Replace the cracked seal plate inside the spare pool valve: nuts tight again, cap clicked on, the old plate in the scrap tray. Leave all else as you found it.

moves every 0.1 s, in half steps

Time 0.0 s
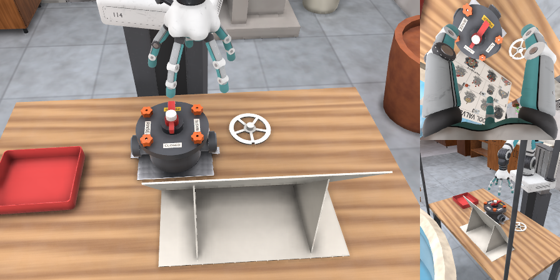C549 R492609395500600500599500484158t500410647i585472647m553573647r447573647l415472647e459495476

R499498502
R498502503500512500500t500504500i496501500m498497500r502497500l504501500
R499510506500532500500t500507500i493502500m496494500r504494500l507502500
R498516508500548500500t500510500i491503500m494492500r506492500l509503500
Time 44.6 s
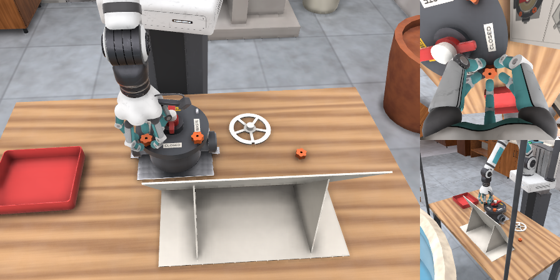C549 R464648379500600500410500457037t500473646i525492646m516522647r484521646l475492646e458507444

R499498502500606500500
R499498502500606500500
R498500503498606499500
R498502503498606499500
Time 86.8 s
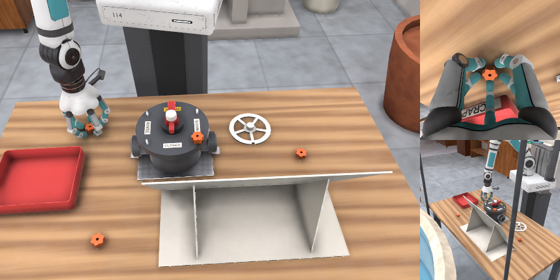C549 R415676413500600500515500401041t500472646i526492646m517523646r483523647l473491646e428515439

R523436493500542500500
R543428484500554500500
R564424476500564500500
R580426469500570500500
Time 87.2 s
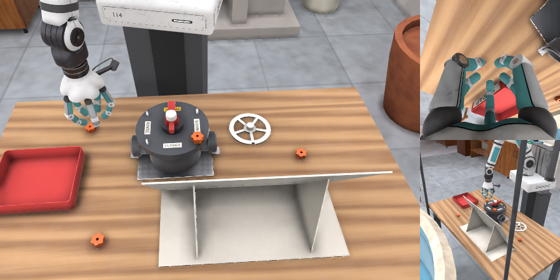C549 R423661410500600499478499403041t500472646i526492646m517523646r483523647l473491646e438505449

R588430467501572498500
R591434466501572498500
R592440464499572497500
R595444462499572497500
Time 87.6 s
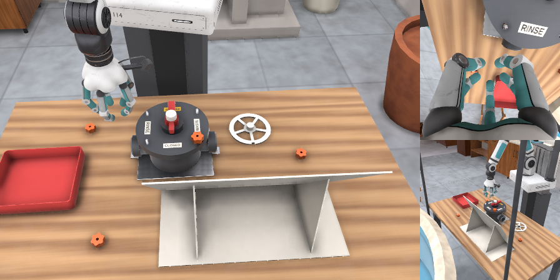C549 R440649403499600500436499423041t500472646i526492646m517523646r483523647l473491646e450500459

R597446460499572497500
R598450461501572498500
R601456461499572497500
R605462458499574497500
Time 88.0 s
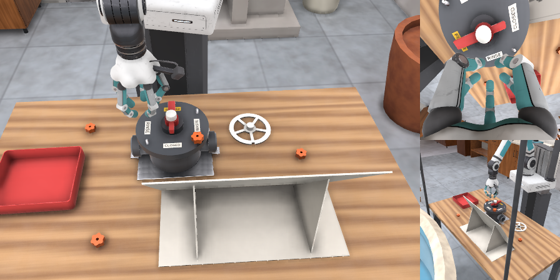C549 R464637394499600500404499472041t500472646i526492646m517523646r483523647l473491646e457499462

R608470458499576497500
R608484458501574498500
R602502459499570497500
R578526468499562497500
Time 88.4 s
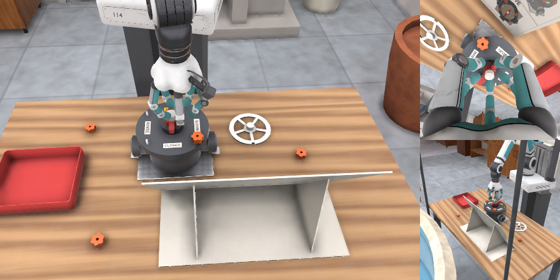C549 R487633385499600500403499525041t500472646i526492646m517523646r483523647l473491646e464501456

R552546480499550497500
R524556491498538499500
R508556498498528499500
R499546502
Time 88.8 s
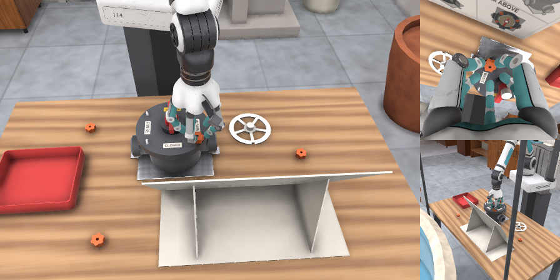C549 R494644382499600500415500553041t500472646i526492646m517523646r483523647l473491646e470507447

R498534503498504499500t500501500i498500500m499499500r502498499l501500500
R499518502t500505500i495502500m497496500r504495499l504502500
R499508502t500508500i492503500m495493500r505492500l507503500
R499502502500500500500t500511500i490503500m494491500r506491500l510503500
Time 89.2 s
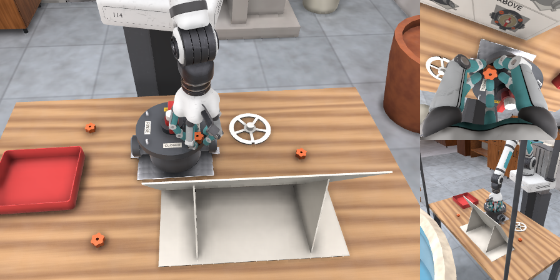C549 R494650382500600499416500554032t500476646i523493647m515520647r486519646l476492646e471509444

Rt500504500i495501500m497496500r502496500l509503500
Rt500499500i499500500m499500500r501498500l505501500
Rt500505497i492502496m495493496r505494496l505502497
Rt500514493i481506489m488484489r511485489l515505490
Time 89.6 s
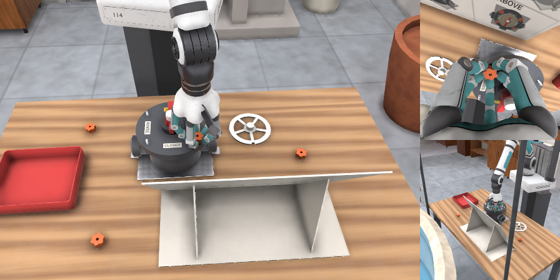C549 R494650382500600500416500554024t500480646i519494647m512517647r489516647l482494647e471509443

Rt500517491i477507486m486480486r514481486l519507487
R499498502500494500500t500516492r513482487
R498496503500472500500m487481487
R498496503500448500500l518507489
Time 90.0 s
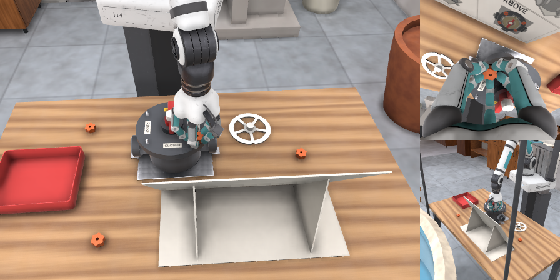C549 R494650382499600500409500542022t500481646i518495647m511517646r489515646l483494646e471509443

R499496502501422498500m488481487r513483488
R499496502501402498500
R499496502500394500500t500517491i476507485m487478485r514480486l520508487
R499496502500394500500t500519489i473508482m485476482r516478483l523509484
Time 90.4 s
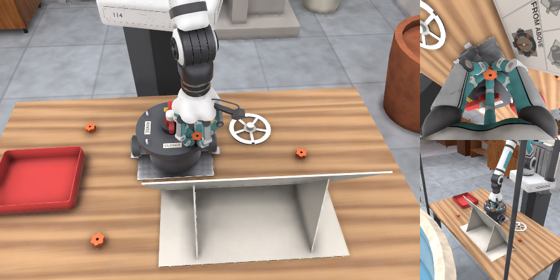C549 R494650382500600500404500474022t500482646i518495646m511517647r489515646l483494646e471509443

R499496502500394500500t500521488i471509480m484474480r518476481l525510482
R499496502500394500500i471508480r518476480
R499496502500394500500
R499496502500394500500
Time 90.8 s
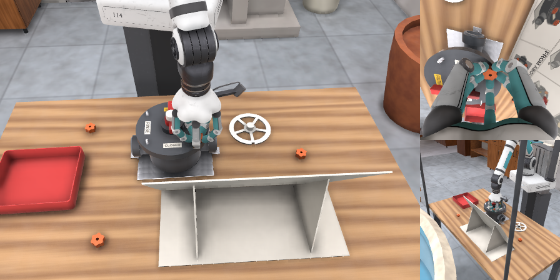C549 R494650382500600500450500413022t500482646i518495646m511517646r489515646l483494646e471509443

R499496502500394500500
R499496502500394500500
R499496502500394500500
R499496502500394500500
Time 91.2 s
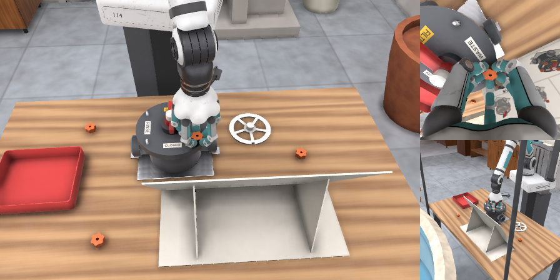C549 R494650382500600500525500403022t500482646i518495646m511517646r489515646l483494646e471509443

R499496502500394500500
R501496503500394500500t500520487m485473480l525511482
R501496503500392500500
R501496503500392500500
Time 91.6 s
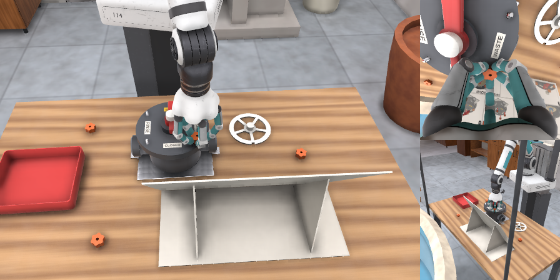C549 R494650382500600500586500449022t500482646i518495646m511516646r489515646l483494646e471509443

R501496503500394500500
R501496503500394500500
R500496504500394500500
R500496504498394499500
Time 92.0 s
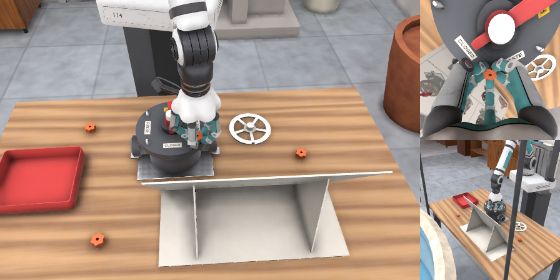C549 R494650381500600500597500525022t500482646i518495646m511516646r489515646l483494646e471509443

R500496504498394499500i471508480r518477481l525512482
R500496504500394500500
R500496504500398500500t500515492i479506488m489481488r513483488l518509489
R498496503500414500500t500504498i493502497m497494497r504495497l506503497
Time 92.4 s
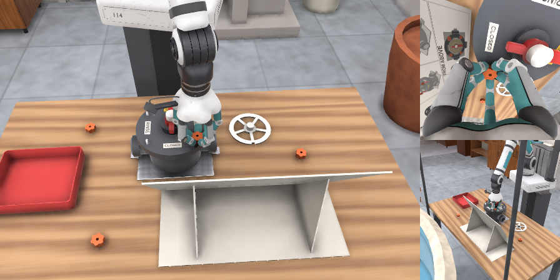C549 R494650381500600500561500580022t500481646i518494647m512516646r489515646l483494646e471509443

R498496503500436500500t500499500i500501500m500501500r499500500l499500500
R498494503500464500500i500500499
R498494503500494500500t500500499i500500499m500500499r500500499l500500499
R498492503500526500500t500500499i500500499m501500499r500501499l500500499
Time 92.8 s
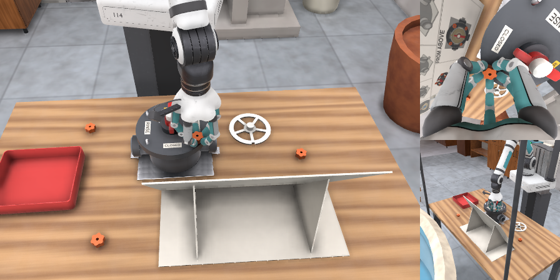C549 R494649382500600500538500593026t500479647i520494647m512518647r487516647l480492646e471509444

R499492502498554499500t500498499i502499499m502502499r499503499l498500499
R499492502498580499500t500495500i506498500m504504500r496506500l494499500
R498496503500598500500t500494499i507498499m503504500r497505500
R498498503500604500500t500496500i504499500
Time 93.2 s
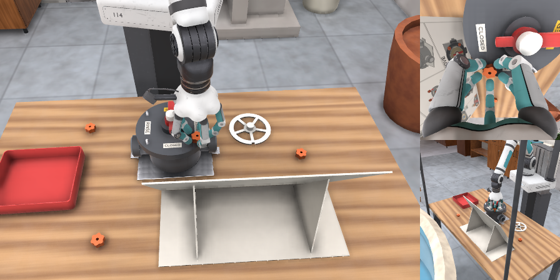C549 R494648382500600500584500554037t500473646i525492646m516521646r485521646l476492646e470508444

R499500502500606500500t500499500r499501500
R499498502500606500500
R499498502501606498500
R499498502500606500500
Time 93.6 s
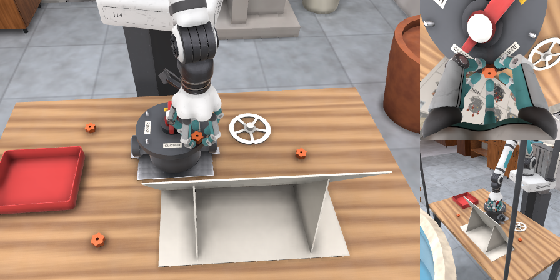C549 R494648382500600500598500480038t500473646i526492646m516522646r484521646l474491646e471508444

R499498502500606500500
R499498502500606500500
R498498503498606499500
R498498503498606499500
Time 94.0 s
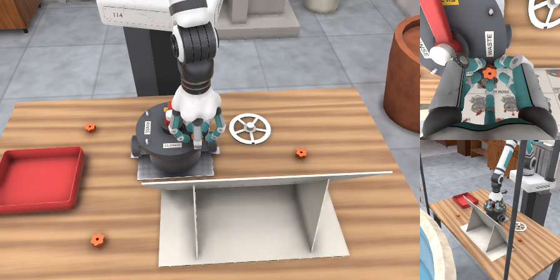C549 R494648382500600499555500417038t500473646i526492646m516522646r484521646l474491646e471508444

R499498502500606500500
R497498501501606498500
R499498502500606500500
R498498503500606500500
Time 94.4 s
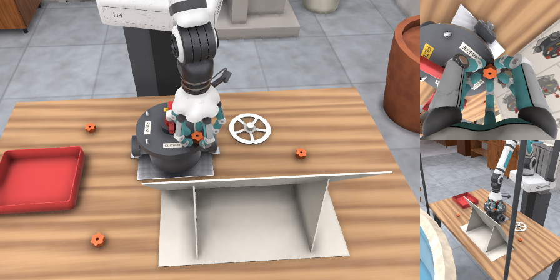C549 R494648382500600500490500400038t500473646i526492646m516522646r484521646l474491646e471508444

R498498503498606499500
R496498502498606499500
R499498502500606500500
R499498502500606500500
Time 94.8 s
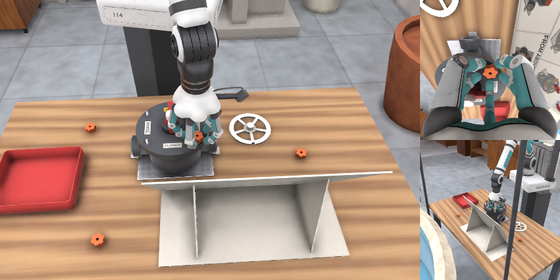C549 R494648382500600500417500444038t500473646i526492646m516522646r484521646l474491646e471508444

R499498502500606500500
R499498502498606499500
R499500502498606499500
R498502503500602500500t500501500i499500500m499499500r501499500l501501500
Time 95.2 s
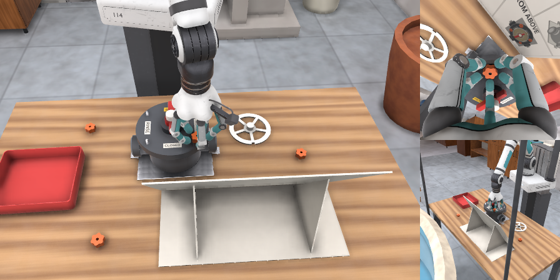C549 R494649382500600500402500518038t500473646i526492646m516522646r484521646l474492646e471508444

R498504503500586500500t500505500i495501500m497496500r503496500l505502500
R499502502500564500500t500508500i492502500m495494500r505494500l508503500
R499500502498534499500t500510500i490503500m494492500r506492500l510503500
R499498502498512499500t500503499i495502498m497496498r503496498l505501498
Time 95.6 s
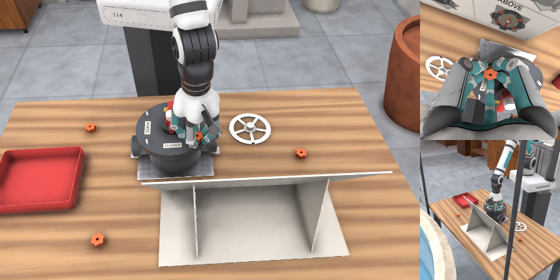C549 R494649382500600499416500554025t500480647i519494647m512517647r488517647l481494647e471509444

Rt500508495i487504492m492489492r508489492l512504492
Rt500516489i478507484m486480484r514480484l521507485
R499498502500494500500t500519488i475509482m484478482r515478482l524508483
R499496502500472500500m485479483
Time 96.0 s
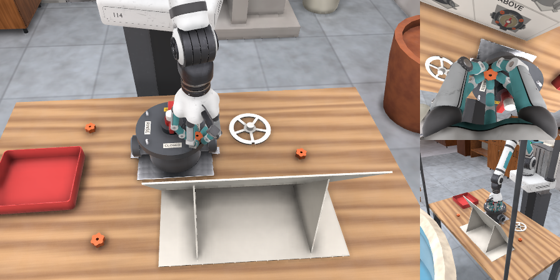C549 R494650382500600500414500551022t500481645i518494645m510516645r489516645l483494645e471509443

R498494503500446500500i477508484
R498494503500420500500m487478484l522509485
R499494502500402500500i476506484r515480484
R499494502500396500500
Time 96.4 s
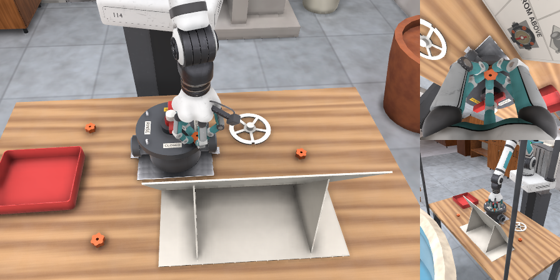C549 R494650382500600500400500493022t500481645i518495645m510517645r488515645l483493645e471509443

R499494502500394500500
R499494502500394500500m489477484r516480484l521511485
R499494502500394500500
R499494502500394500500
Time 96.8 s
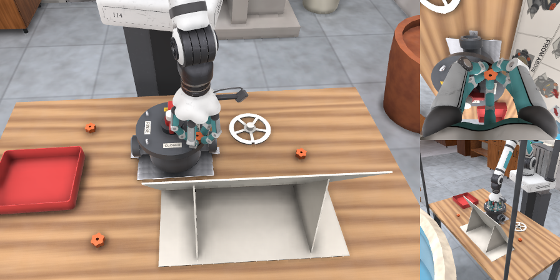C549 R494650382500600500434500425022t500481645i518495645m510516645r489515645l483494645e471509443

R499494502500394500500
R499494502500394500500
R499494502500394500500
R499494502500394500500
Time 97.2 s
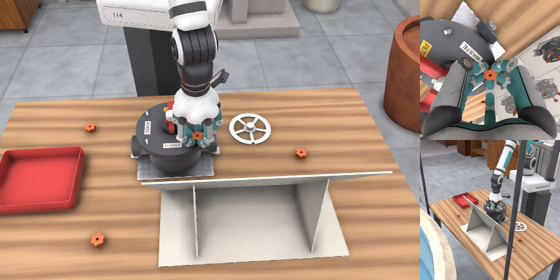C549 R494650382500600500506500400022t500481645i518495645m510516645r489515645l483494645e471509443

R499494502500394500500
R501494503500392500500i476505484m489476483l521511485
R501494503500392500500
R501494503500394500500
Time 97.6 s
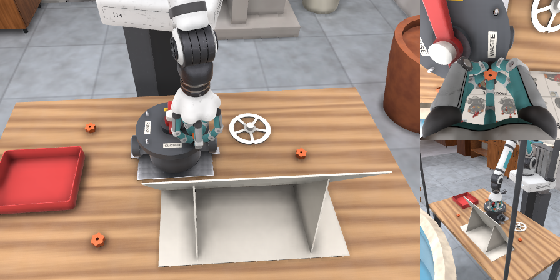C549 R494650381500600500575500434022t500481645i517493645m511515645r490516645l483495645e471509443

R501494503500394500500
R500494504500394500500
R500494504500394500500i477510484m487479484r512478483l522507485
R500494504500394500500
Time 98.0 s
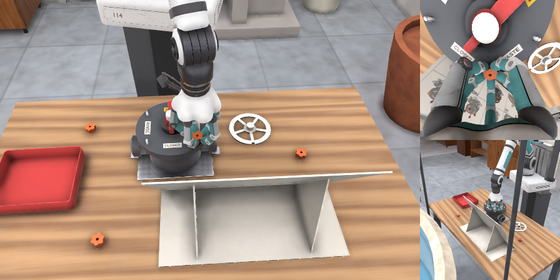C549 R494650381500600500600500505022t500481645i517492645m512514645r491516645l483496645e471509443

R500494504500394500500
R500494504500394500500i478511484m486480484r511477484l522506485
R498494503500394500500
R498494503500398500500t500513493i484508490m490485490r508483490l516505491
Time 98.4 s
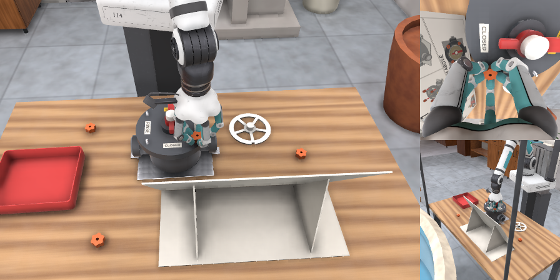C549 R494650381500600500568500574022t500481645i518493645m511515645r490516645l483495645e471509443

R498494503500414500500t500504498i495502497m498495497r503495497l505502497
R498494503500434500500t500499500i500499500m501499500r501501500l500501500
R498494503500464500500i500498500m502499500l499501500
R498492503500494500500m501499499r501501499
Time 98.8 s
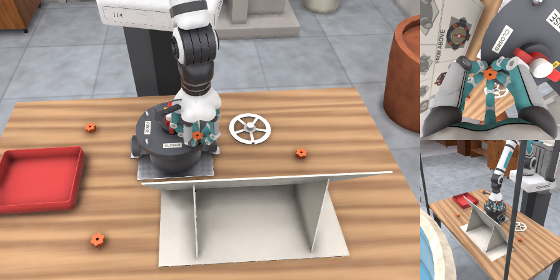C549 R494649382500600500534500594026t500478646i519492646m513516646r489517646l481494646e471509444

R498490503500526500500t500500499i500499499m501500499r500501499l499501499
R499492502500554500500t500498499i502499499m502502499r499502499l498500499
R499494502498580499500m502502500r499502500l498500499
R499498502498598499500
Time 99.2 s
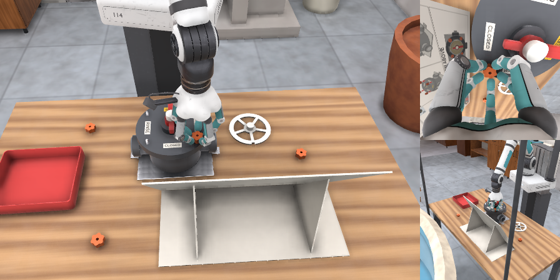C549 R494648382500600499572501570030t500477645i521491645m515518645r489519645l479494645e471508444

R498498503501604498500
R498500503501606498500t500499501i502501501m500502501r498501501l498499501
R497498501500606500500t500498501i503501501m500503501r497501501l497498501
R499498502500606500500t500498501r497501501
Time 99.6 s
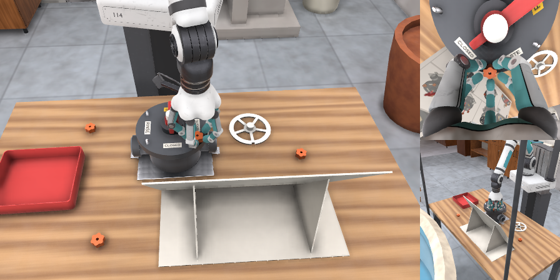C549 R494648382500600500600500499033t500475646i523491645m515520646r487520646l477493645e470508444

R499498502500606500500i503500501m501502501l498498501
R498498503500606500500i502500501r498501501
R499498502500606500500
R499498502500606500500
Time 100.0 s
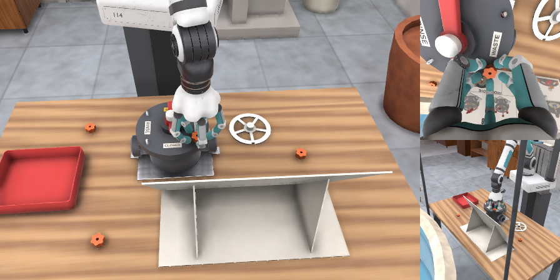C549 R494648382500600500570500429036t500474646i525492646m515521646r485521647l475492646e471508444

R499498502500606500500
R498498503500606500500
R498498503498606499500
R497498501498606499500
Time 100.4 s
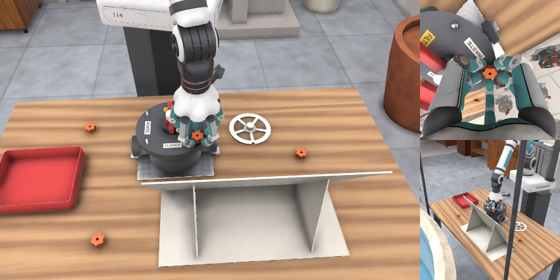C549 R494648382500600500500500400036t500474646i525492646m515521646r484521647l475492646e471508444

R497498501500606500500
R499498502501606498500
R499498502498606499500
R498498503500606500500
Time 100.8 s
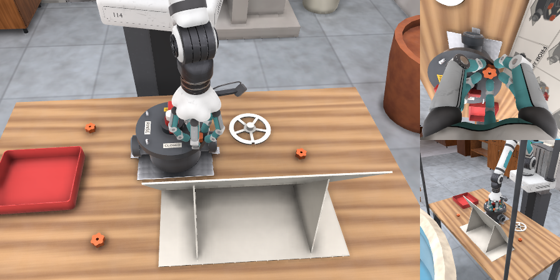C549 R494648381500600500430500429036t500474646i525492646m515521646r484521647l475492646e471508444

R498498503500606500500
R499498502500606500500
R499500502498606499500
R499502502498606499500
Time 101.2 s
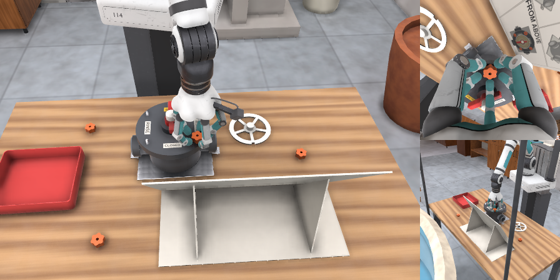C549 R494648381500600500401500489036t500474646i525492646m515521646r484521647l475492646e471509444

R498502503500602500500t500501500i498501500m499499500r501498500l501500500
R498502503500586500500t500504500i495502500m497496500r503496500l504502500
R499502502500564500500t500508500i492503500m495493500r506493500l508503500
R499500502500534500500t500509500i495502500m497496500r503496500l509503500
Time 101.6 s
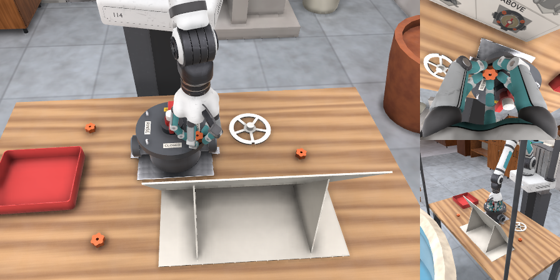C549 R494649382500600500413500550028t500478646i521493647m513518647r487518647l478493646e471509443

R499498502500512500500t500504501i495502500m497496500r503496500l504501500
Rt500500499i497501499m498498499r502497498
R496500502t500508495i486505493m491488493r509487492l512504493
R496500502500494500500t500516490i476508484m485480485r515479484l523507485
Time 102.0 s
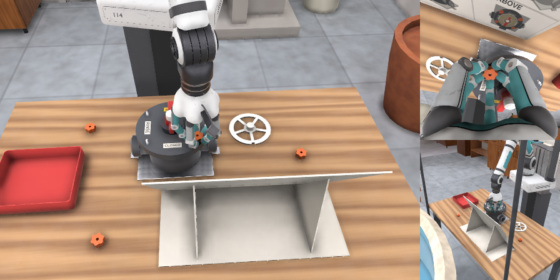C549 R494649382500600500416500554023t500481646i519493647m511515647r488516647l482494647e471509443

R499498502498472499500t500521487i471510479m482476480r518475479l528509480
R499498502498446499500m483477481r519477480
R499496502500420500500i473510481m484477481l527508481
R499496502500402500500
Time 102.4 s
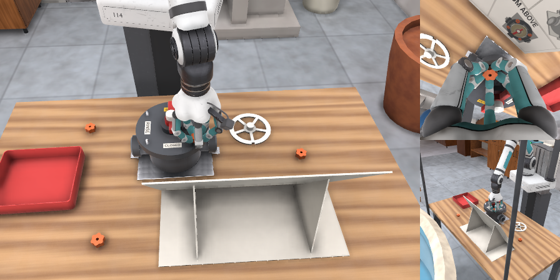C549 R494650382500600500401500512021t500482646i518493646m511515646r488515646l482495646e471509443

R499496502500396500500
R498496503500394500500
R499496502500394500500
R499496502500394500500
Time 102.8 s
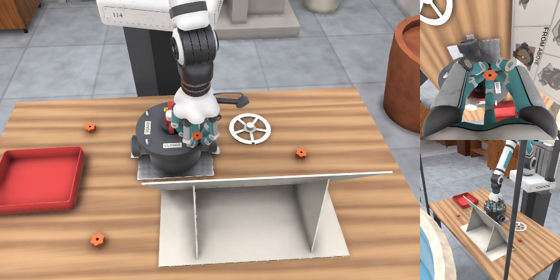C549 R494650382500600500421500439021t500482645i518493646m511515646r488515646l482495646e471509443

R499496502500394500500
R499496502500394500500
R499496502500394500500i474511481r519478481l527507481
R499496502500394500500
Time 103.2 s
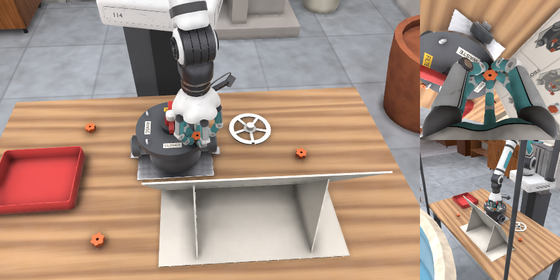C549 R494650382500600500487500401021t500482645i518493646m511515646r488515646l482495646e471509443

R499496502500394500500
R499496502500392500500
R499496502500392500500
R499496502500394500500
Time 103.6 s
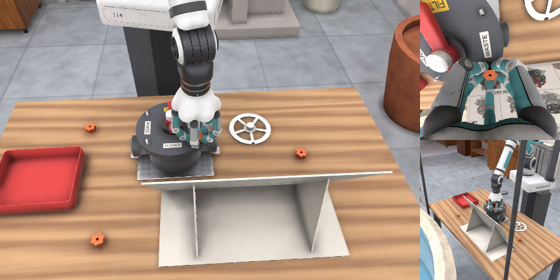C549 R494650382500600500561500421021t500482646i518493646m511515646r488515646l482495646e471509443

R499496502500394500500
R499496502500394500500
R499496502500394500500
R499496502500394500500
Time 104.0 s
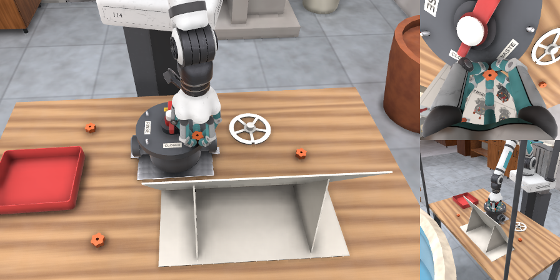C549 R494650382500600500599500486021t500482646i518493646m511515646r488515646l482495646e471509443

R498496503500394500500
R498496503500394500500
R499496502500394500500i474512481r520478481l527506481
R499496502500394500500
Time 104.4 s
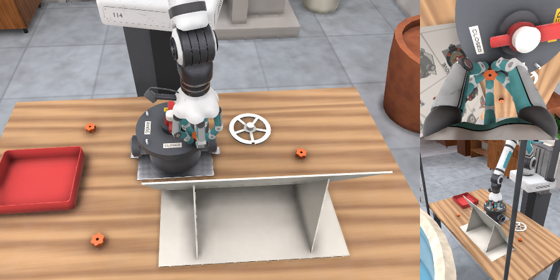C549 R494649381500600500580500560021t500482646i518493646m511515646r488515646l483494646e471509443

R498496503498398499500t500514492i481509488m488483488r515484488l520504488
R498496503498414499500t500504498i494503497m496495497r505495497l506502497
R498496503499436502500t500499500i500499500m501500500r499500500l499500500
R499494502499464502500
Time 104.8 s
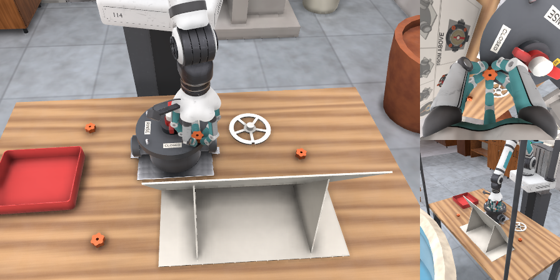C549 R494649382500600500536500593025t500480646i519493647m511516647r487516647l481494646e471509444

R499494502500494500500i500500499m501500500r500500499
R499492502500526500500t500500499i500500499m500500499r500501499l500500499
R499492502500554500500t500497499i503499499m502502499r499503499l498499499
R498492503498580499500t500494500i506499500m503505500r497505500l495498500
